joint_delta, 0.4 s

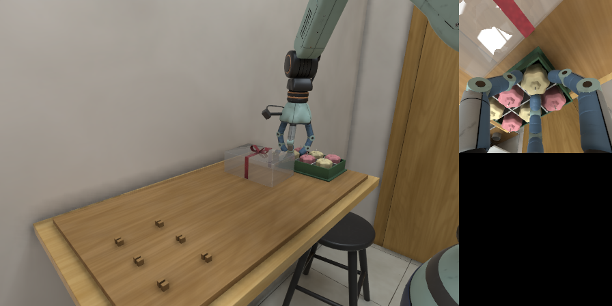R joints 29 33 95 8 42 30, 445 -260 842, 2 0 -100, 43 -90 1, 42, tips 0 -30 147, 26 15 147, -24 14 147. Torso joints 225. Base. Camera -7 412 1086, 71 -64 -30, -67 -74 0

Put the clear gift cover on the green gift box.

R500496500499504500505t500498500i502501500m497502500 B500500500
